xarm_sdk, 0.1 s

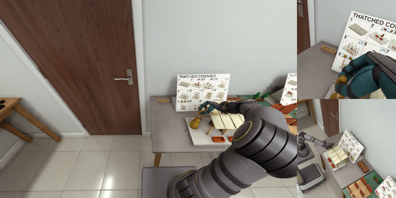R 428 -177 180, 1 52 -85, 100 -2 0, 12, tips 13 26 104, 20 50 105, 6 52 105. Base. Camera 22 156 663, 74 -1 -68, -2 -100 0
arm.set_servo_cartesian([427.5, -177.4, 179.6, -179.9, -31.7, 88.8])
arm.set_gripper_position(125)
arm.move_thumb(12.9, 26.3, 104.2)
arm.move_index(19.8, 49.7, 105.3)
arm.move_middle(5.8, 51.8, 105.0)
base.move(0.0, 0.0, 0.0)

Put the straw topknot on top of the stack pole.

arm.set_servo_cartesian([425.5, -179.9, 171.0, -179.9, -32.0, 89.4])
arm.set_gripper_position(0)
arm.move_thumb(13.9, 35.3, 101.2)
arm.move_index(18.8, 44.7, 103.3)
arm.move_middle(5.5, 46.0, 102.8)
base.move(0.0, 0.1, 0.0)
